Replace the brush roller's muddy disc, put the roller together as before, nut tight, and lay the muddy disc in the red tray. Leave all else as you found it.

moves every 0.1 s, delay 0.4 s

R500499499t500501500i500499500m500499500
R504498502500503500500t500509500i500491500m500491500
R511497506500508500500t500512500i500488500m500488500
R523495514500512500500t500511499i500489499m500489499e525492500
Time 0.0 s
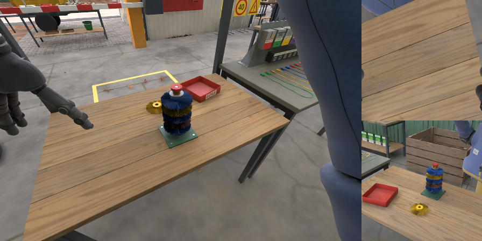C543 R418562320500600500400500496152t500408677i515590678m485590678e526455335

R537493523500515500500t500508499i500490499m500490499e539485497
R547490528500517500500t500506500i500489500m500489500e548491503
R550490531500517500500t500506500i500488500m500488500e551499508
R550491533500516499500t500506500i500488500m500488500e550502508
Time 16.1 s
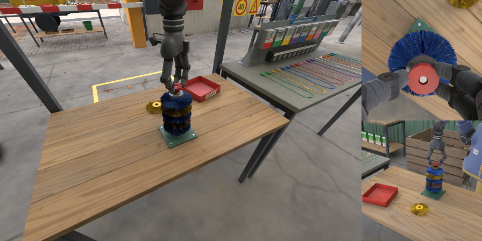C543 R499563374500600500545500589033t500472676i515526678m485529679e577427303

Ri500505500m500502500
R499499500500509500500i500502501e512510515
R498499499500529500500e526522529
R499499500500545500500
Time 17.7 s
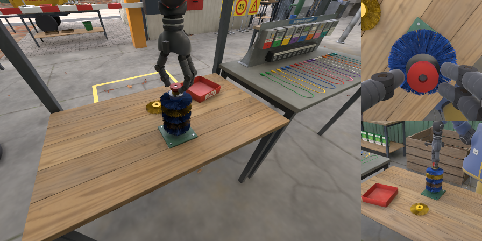C543 R498563374500600500582500442047t500465676i515535678m485534678e592442322

R499499499500547500500e505511510
R499500499500548499500
R499498498500546499500e501506505
R499499499500543500500e502503502
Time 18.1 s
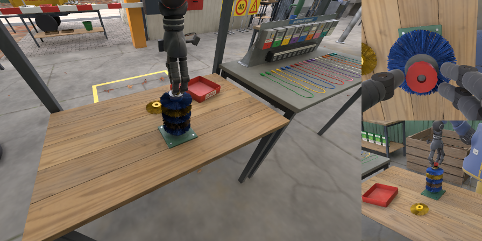C543 R499563374500600500523500403047t500465676i515535678m485534678e596447327

R500499498500544500500
R500499498500545500500e505510509
R499499499500547500500
R499498499500547500500e504510509
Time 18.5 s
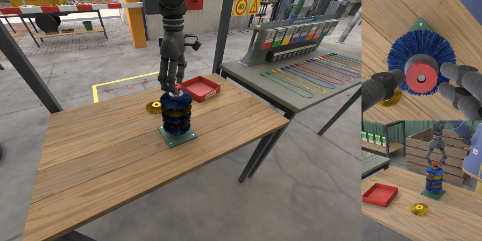C543 R499563374500600500454500411047t500465676i515535678m485534678e597450330

R499499498500547500500
R499499498500548500500e504511509
R498499499500548500500
R499499499500548499500e502510508
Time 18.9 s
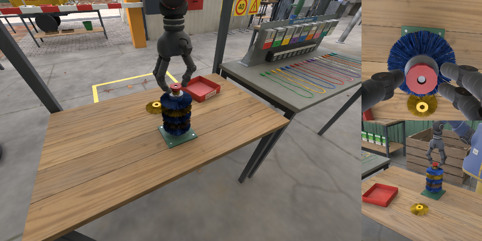C543 R499563374500600500408500461047t500465676i515535678m485534678e599454332

R498499498500547499500
R498499498500547500500t500501501i500498500m500498500e503509507
R499499499500533500500t500509501i500490500m500490500
R500499499500514500500t500511500i500488500m500488500e500497498
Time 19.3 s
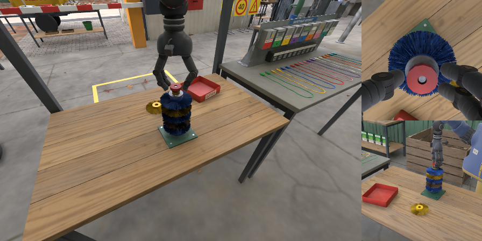C543 R499563374500600500403500524047t500465676i515535678m485534678e601458336

Rt500505499i500496499m500496499
R498498498501500500500t500512495i500492497m500492497
Rt500521491i500485494m500484494
Rt500523491i500483494m500482494
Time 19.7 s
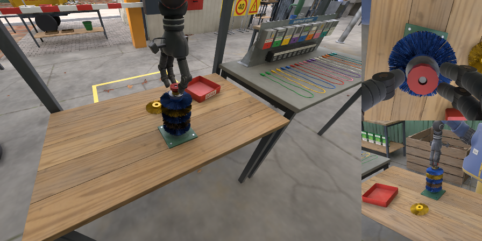C543 R499563373500600500443500582042t500467677i515532678m485531678e601461338

Rt500524491i500482494m500480494
hold
hold
R499498499500480500500e499497497
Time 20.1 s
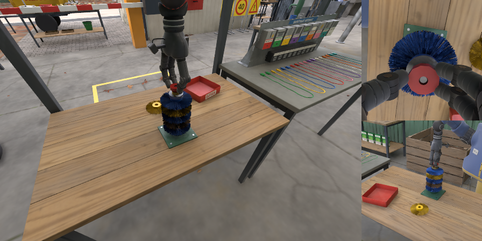C543 R499563373500600500445500584033t500472676i515527677m485528678e601460337

R499498500500459500500
R499497500500452500500e497491493
R498497500500452500500
R498498500500451500500e496491492
R498498500500451500500
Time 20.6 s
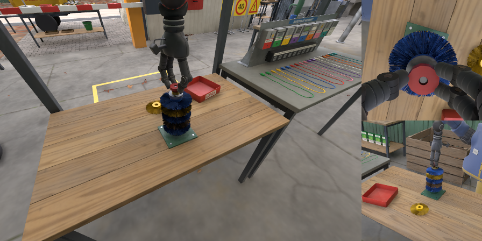C543 R499563373500600500429500571032t500472676i515526677m485527678e601459336

R498497500500451500500e496491492
R498497500500451500500
R497498499500451500500e495490491
R497498499500452500500
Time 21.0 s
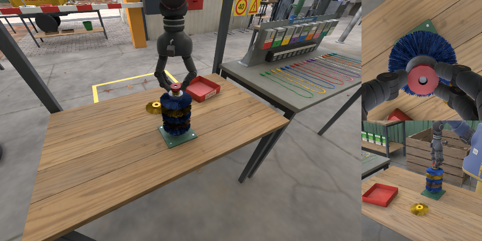C543 R499563374500600500400500507032t500471676i515526677m485526678e599454333

R497497499500451500500e495490491
R497497499500451500500
R497498498500451500500e494490491
R497497498500451500500
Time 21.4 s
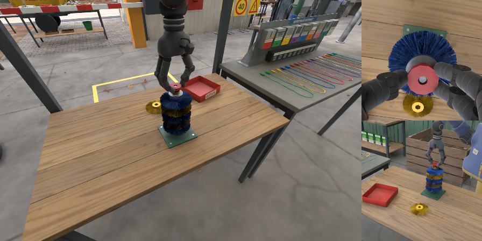C543 R499563374500600500421500439032t500471676i515525677m485526678e597450329

R497497498500451500500e494490490
R497497498499450500500
R497497497499449500500e492489489
R497498497500449500500
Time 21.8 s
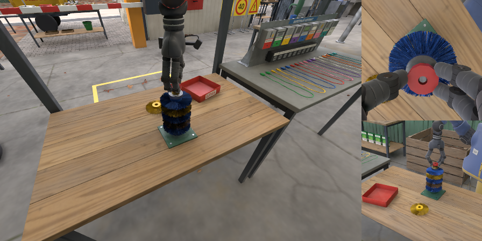C543 R499563374500600500482500402032t500471676i515525677m485526678e594445325

R497497497500449500500e492489488
R498497497500449500500
R498497496500449500500e491489488
R498497496499449500500e490488487
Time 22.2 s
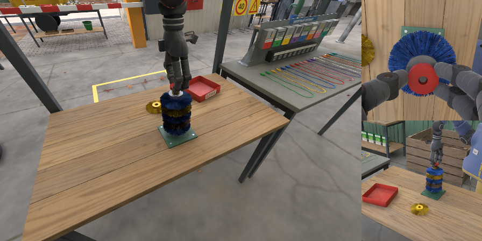C543 R499563374500600500554500416032t500471676i515526677m485526678e591441320

R498497496499449500500e489489488
R499497497500450500500e490490488
R500497497500449500500
R500497497500449500500e489491487
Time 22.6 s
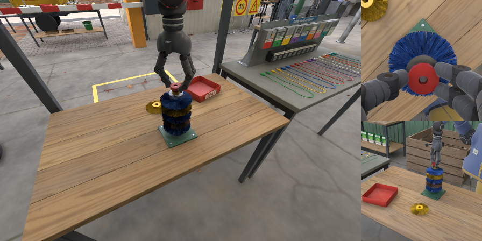C543 R498563374500600500597500476032t500471676i515526677m485526678e587436315

R500498497500450500500
R500497497500451500500t500521492i500485495m500483494
R500497498500466500500t500509497i500494498m500493498
R500497498500486500500t500499500i500501500m500501500e500500501
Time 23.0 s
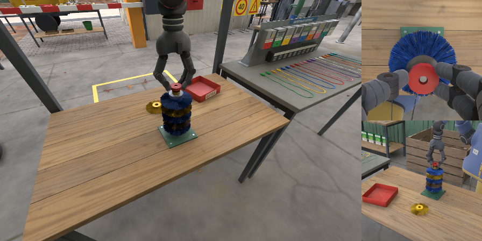C543 R498563374500600500591500541032t500472676i515526677m485527678e582431309

Rt500498500i500502500m500502500
R500498499t500497500i500502500m500502500
Rt500497500i500503500m500503500
Rt500495500i500505500m500505500
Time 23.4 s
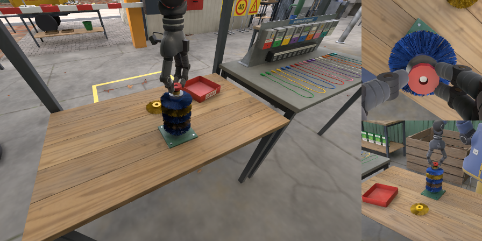C543 R499563374500600500546500589033t500471676i515527678m485527678e578427304

hold
Rt500498500i500503500m500503500
hold
R499499499500501500500
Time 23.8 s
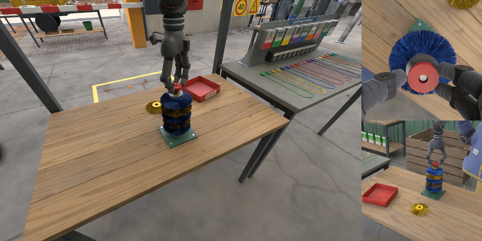C543 R499562374500600500545500589041t500467676i515530678m485531678e579428305

R498499499500516500500e519517523
R498499499500536500500e528525533
R501500500500546500500
R499499499500549500500
R497498498500550499500
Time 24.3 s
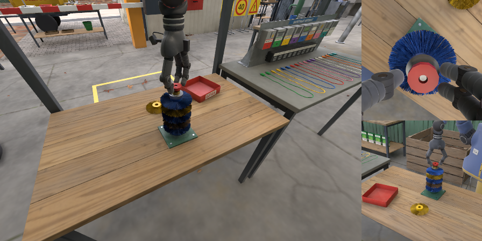C543 R499562374500600500545500589047t500464676i515534678m485534678e579428305

R498498499500550499500e507512513
R499499500500550500500
R499499499500550500500e508512513
R500500499500549500500
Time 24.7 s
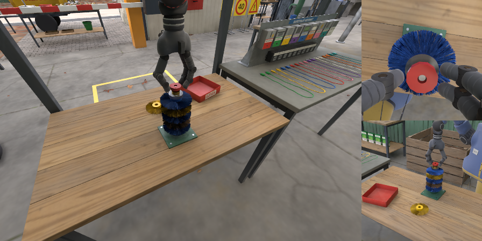C543 R498563374499600500589500545047t500464676i515534678m485534678e588436315

R499499499500549500500
R499499499500548499500e505511512
R499499499500548499500
R499499499500548500500e505511510
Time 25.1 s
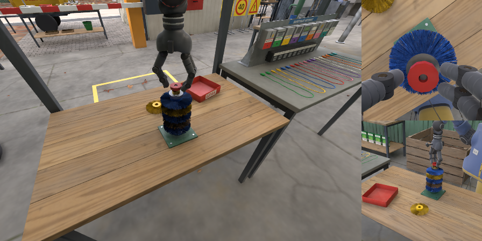C543 R498562374500600500596500471047t500464676i515534678m485534678e592441321

R500499500500548500500
R500499499500546500500
R499499499500544499500e504510510
R499499499500543499500e500502503
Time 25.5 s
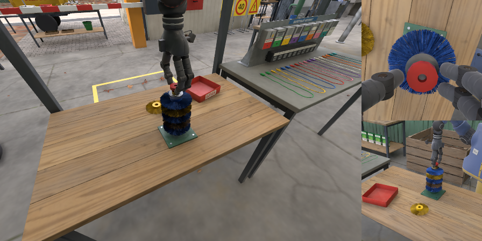C543 R498562374500600500559500419047t500464676i515534678m485534678e595446326

R498499498500544500500e501502502
R499499498501547500500
R500499499500548500500
R500499499500548500500e504511510
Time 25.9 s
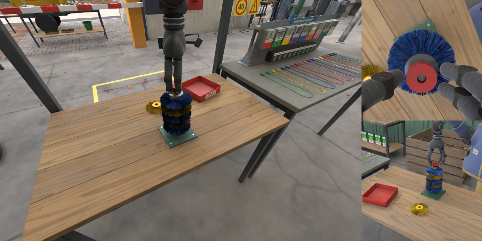C543 R499562374500600500484500401047t500464676i515534678m485534678e597450330

R499499499500548500500
R499499498500548499500e503510508
R499499498500548500500
R499498498500547500500e503510508
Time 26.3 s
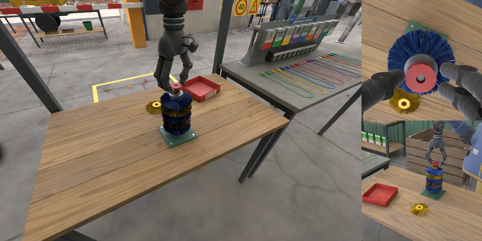C543 R499562374500600500424500435047t500464676i515534678m485534678e599453332

R499499498500547500500
R498499498500548500500e502509508
R498499499500548500500
R498499499500545500500t500504500i500496500m500495500e502509507
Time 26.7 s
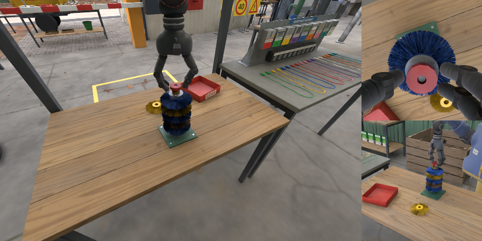C543 R499562374500600500400500502047t500464676i515534678m485534678e601457335

R499500499500527500500t500512500i500489500m500488500e500502501
Rt500502500i500499500m500498500
R499498498500501500500t500509498i500493499m500493498e499496497
Rt500517494i500488496m500486495e499497498
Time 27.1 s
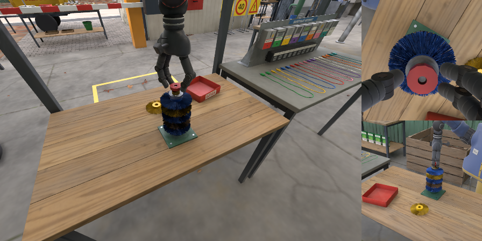C543 R499562374500600500427500568047t500464676i515534678m485534678e602461338

Rt500524491i500482494m500480493
Rt500517494i500488496m500485495
Rm500485496
Ri500489497
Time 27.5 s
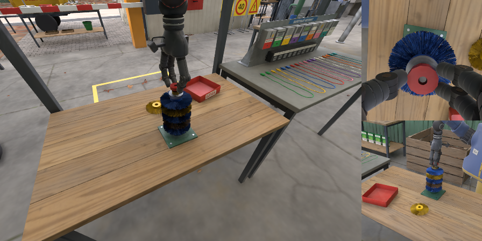C543 R499562373500600500445500584036t500470676i515529678m485529678e601460338

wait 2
R499498499500480500500
R499498499500460500500
R499498499500452500500t500518494i500488497e497492493
R499498500500452500500t500520493i500486496m500483495
R499498500500452500500t500523491i500484495m500480494e496490492
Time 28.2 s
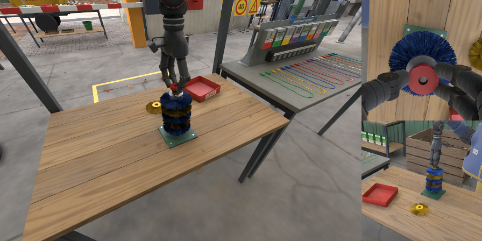C543 R499562373500600500445500584032t500472676i515526677m485528678e601460337

R498498500500452500500t500524491i500484495
R498498500501453500500
R498498500500453500500e497491492
R498498500500452500500
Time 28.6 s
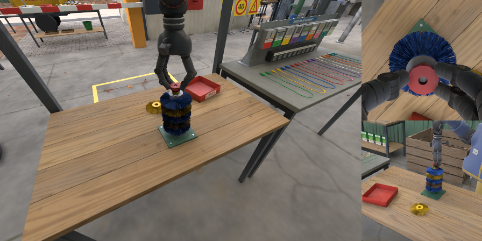C543 R499562374500600500405500532031t500472676i515525677m485527678e600457335

R497498500500452500500e496490491
R497498499500452500500
R497498499500452500500e495490492
R497498499500451500500
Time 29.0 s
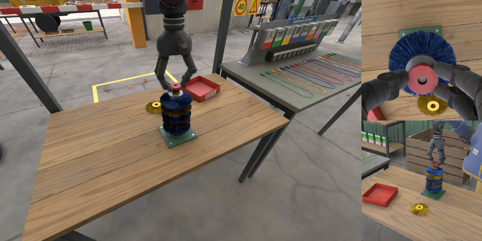C543 R499562374500600500408500462031t500472676i515525677m485526678e598452331

R497498499500452500500e495490491
R496498498500452501500
R496498498500452501500e494491490
R497498498500452500500e492489489
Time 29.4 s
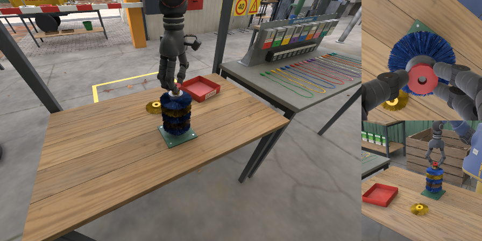C543 R499562374500600500448500414031t500472676i515525677m485526678e595447327

R497498497500451500500
R497498497500450500500e493490490
R497498497500450500500
R497498496500450500500e491490488
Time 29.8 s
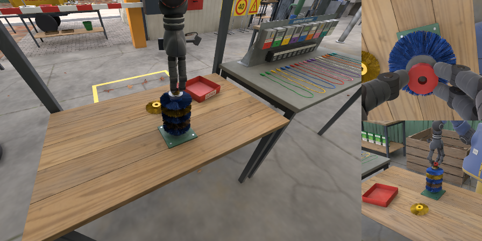C543 R499562374500600500519500402031t500472676i515525677m485526678e593443323

R498498496500449500500e491489487
R498498496500449500500t500522492m500482494e491490488
R498498496499450500500e491490489
R499498496499450500500e490490488
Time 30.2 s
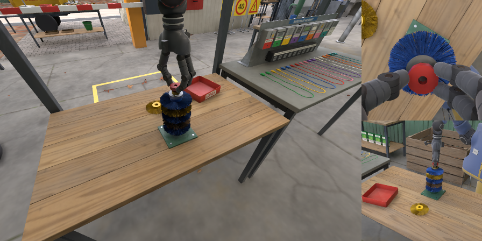C543 R499562374500600500580500440031t500472676i515525677m485526678e589438318

R499498497500450500500e490490488
R500498497500451500500
R500498497499451500500t500519493i500486496m500483495
R500498498499465500500t500509497i500494498m500492498
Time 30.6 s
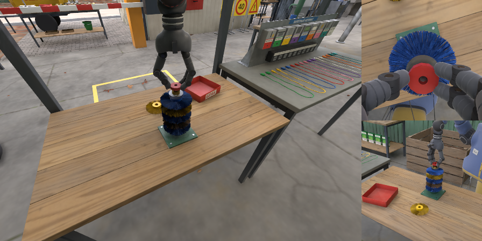C543 R498562374500600500598500522031t500473676i515526678m485527678e584433312

R500498498500485500500t500499500i500501500m500501500e502501500
Rt500498500i500501500m500501500
Rt500497500i500502500m500502500
Rt500497500i500503500m500503500
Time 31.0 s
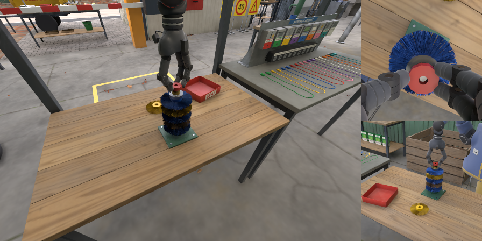C543 R498562374500600500564499577031t500473676i515525678m485527678e580429306

Rt500494500i500506500m500506500
Ri500507499
Ri500504500m500503499
hold
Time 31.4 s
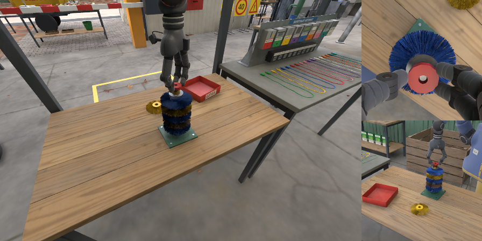C543 R499562374500600500545500590036t500470676i515528678m485529679e580429306

R499499499500501500500
R498499499500514500500e518515521
R498499499500534500500e527524532
R500500500500546500500
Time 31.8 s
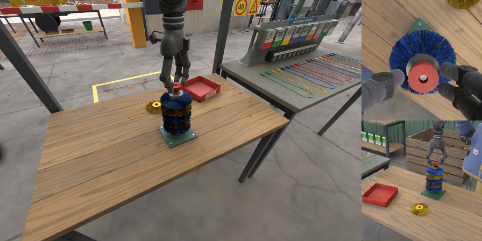C543 R499562374500600500545500589048t500464676i515535678m485535678e580429306

R499499499500548500500
R498498498500549499500
R498498499500550499500e507512513
R498499500500550500500
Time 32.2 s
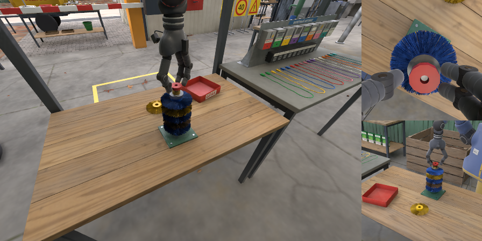C543 R499562374500600500566500576048t500464676i515535678m485535678e586434313

R500500499500550500500e508512513
R500499499500550499500
R499499499500549499500
R499499499501549500500e506512512
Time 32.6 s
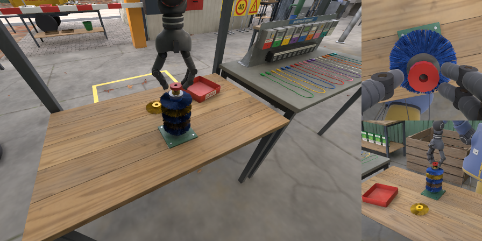C543 R498562374500600500599500511048t500464676i515535678m485535678e591439319

R499499499501548500500
R499499499500547500500
R500499500500548500500e505512510
R500499499500547500500e503508507
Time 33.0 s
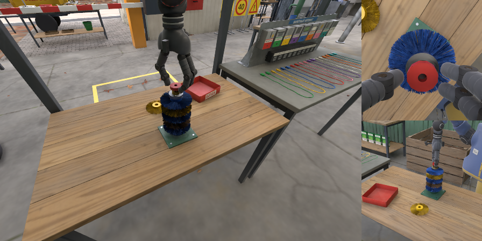C543 R499562374500600500580500440048t500464676i515535678m485535678e594445325

R499498498500544500500e500503503
R499499499500542499500
R499499499500544499500e502508507
R499499499500546500500
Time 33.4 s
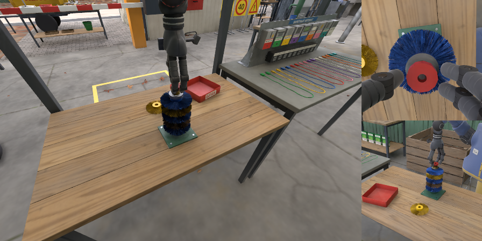C543 R499562374500600500519500402048t500464676i515535678m485535678e597449329

R500499498500548500500e506511509
R499499498500548500500
R499499498500548500500e504511509
R499499499500548500500
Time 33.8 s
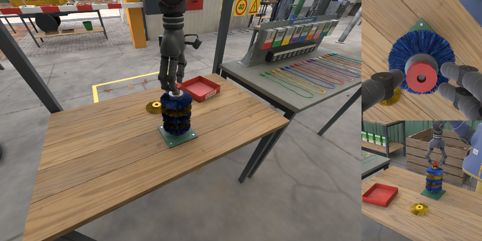C543 R499562374500600500454500411048t500464676i515535678m485535678e598451331

R499498499500547500500e504510508
R499499498500547500500
R499499498500548499500e502510508
R498499498500548499500
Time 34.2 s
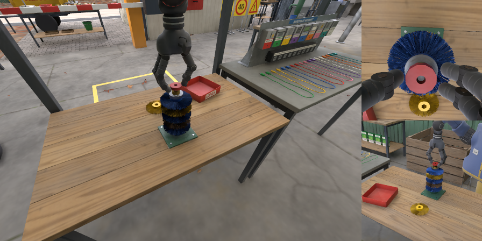C543 R499562374500600500410500456048t500464676i515535678m485535678e600456334

R498499498500547500500e503510508
R499500499501545500500t500503500i500497500m500497500
R499499499501530500500t500511500i500488500m500489500e501502502
R499499499500511500500t500511500i500488500m500489500e499495496
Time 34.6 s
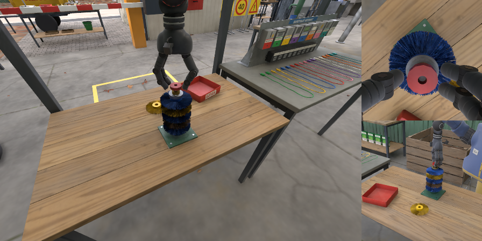C543 R499562374500600500404500527048t500464676i515535678m485535678e601460337

Rt500502500i500498500m500498500
Rt500509497i500496498m500493498
R499499499t500518493i500489495m500486495
Rt500523491i500484494m500482494
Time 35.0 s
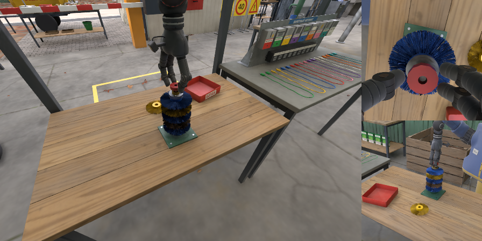C543 R499562374500600500444500583041t500468676i515531678m485531678e602462339

Rt500520492i500487495m500483494
Rt500516495i500489498m500485496
hold
hold
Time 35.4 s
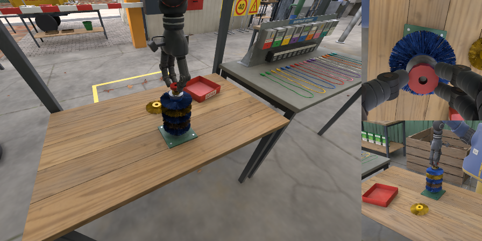C543 R499562373500600500445500584032t500472676i515525677m485528678e601461338

R499498499500480500500
R499498499500460500500e498493494
R499498499500453500500t500518494
R499498499500452500500t500521493i500488496m500483495e497491493
R499498500500452500500t500524491i500485495m500481494
R498498500500452500500e496491493
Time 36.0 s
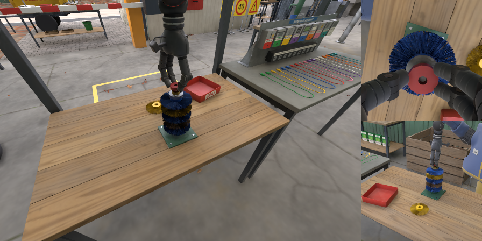C543 R499562373500600500429500571031t500472676i515524677m485527678e601461338

R498498500500452500500
R498498500500452500500i500486495
R498498500500452500500e495491492
R497498500501452500500
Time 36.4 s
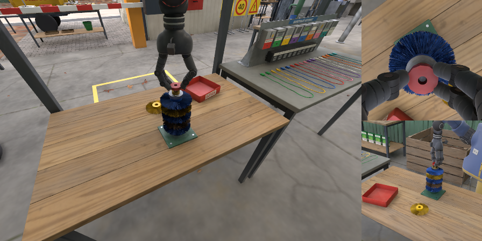C543 R499562374500600500400500506031t500472676i515524677m485527678e600456335

R497498499501452500500e495490491
R497498499500452500500
R496498499500452500500e494490492
R496498499500452500500e494489491
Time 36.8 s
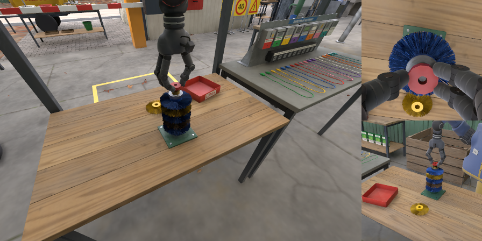C543 R499562374500600500421500438031t500472676i515524677m485527678e598452331

R496498498500452500500e494490491
R496498498500452500500e494491491
R496498498500452500500e494491491
R496498497500451500500e494491490
